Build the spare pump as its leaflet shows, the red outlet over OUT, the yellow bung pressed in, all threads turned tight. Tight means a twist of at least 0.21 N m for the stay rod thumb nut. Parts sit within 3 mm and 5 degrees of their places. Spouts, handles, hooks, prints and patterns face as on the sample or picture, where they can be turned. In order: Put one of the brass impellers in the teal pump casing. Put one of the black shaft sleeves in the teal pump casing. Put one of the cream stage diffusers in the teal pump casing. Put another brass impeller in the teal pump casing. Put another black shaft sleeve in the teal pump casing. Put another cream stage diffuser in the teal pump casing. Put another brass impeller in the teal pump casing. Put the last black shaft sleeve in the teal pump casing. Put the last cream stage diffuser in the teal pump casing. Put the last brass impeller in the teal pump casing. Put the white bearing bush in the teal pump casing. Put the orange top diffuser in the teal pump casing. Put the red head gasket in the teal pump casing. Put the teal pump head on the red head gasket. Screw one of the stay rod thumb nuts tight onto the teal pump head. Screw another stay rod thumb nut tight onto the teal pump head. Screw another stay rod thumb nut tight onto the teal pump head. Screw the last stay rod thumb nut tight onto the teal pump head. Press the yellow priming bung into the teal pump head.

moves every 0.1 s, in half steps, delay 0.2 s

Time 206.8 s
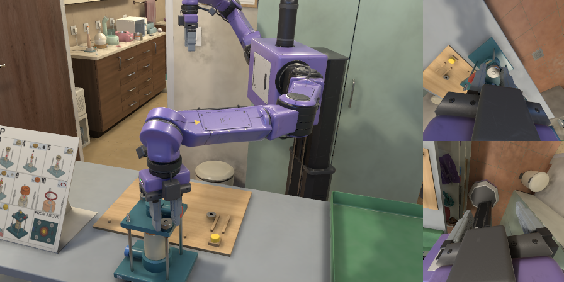C525 R479573635500600500481500598094e519539706 L480628420500600500411500454033e552578463

hold
hold
hold
L500500500500506500500
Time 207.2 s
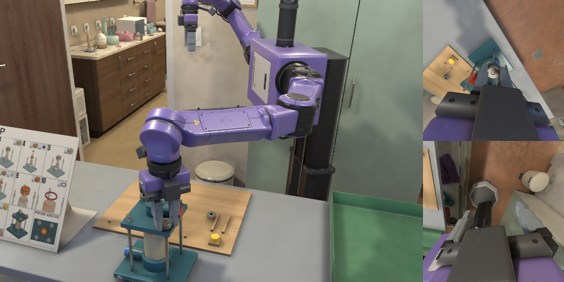C525 R479573635500600500481500598094e519539706 L480628420500600500411500454025e552578463

L500500500500546500500
L500500500500592500500e503510500
L500500500500624500500
L500500500500634500500
L500500500500636500500
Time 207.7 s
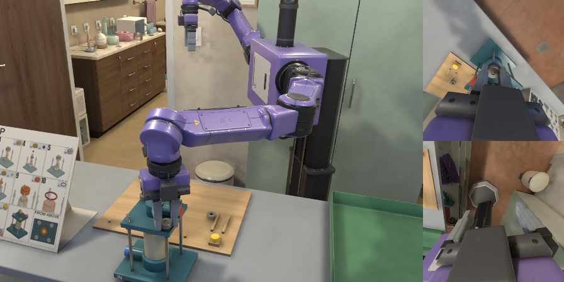C525 R479573635500600500481500598094e519539706 L480628420500600500401500486025e552579463

L500500500500636500500
L500500500500638500500e500510497
L500500500500638500500
L500500500500638500500
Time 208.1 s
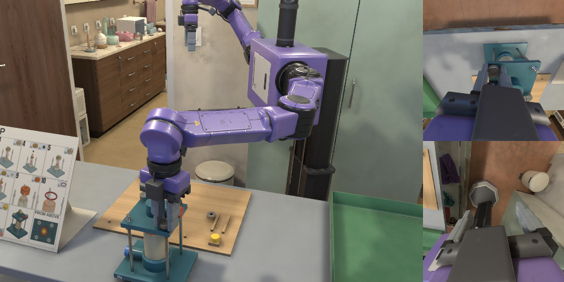C525 R479573635500600500481500598094e519539705 L480628420500600500423500564025e552580463

L500500500500636500500
Re499500502 L500500500500638500500e500508500
L500500500500638500500
L500500500500638500500
